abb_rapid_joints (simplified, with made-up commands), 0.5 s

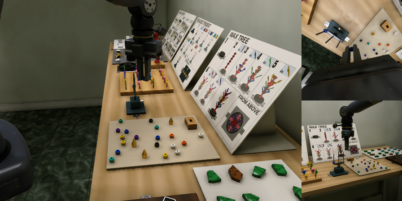R joints 1 39 76 0 65 -24, 560 -10 152, 0 0 -100, 39 -92 0, 12. Torso joints 546. Base. Camera 102 -608 420, 57 70 -43, 77 -63 -1
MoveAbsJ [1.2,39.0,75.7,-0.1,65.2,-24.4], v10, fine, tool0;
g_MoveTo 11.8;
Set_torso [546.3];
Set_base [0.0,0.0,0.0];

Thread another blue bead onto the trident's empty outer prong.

MoveAbsJ [-4.4,38.3,76.3,-0.2,65.3,-18.8], v100, fine, tool0;
g_MoveTo 0.0;
Set_base [0.2,0.0,0.0];
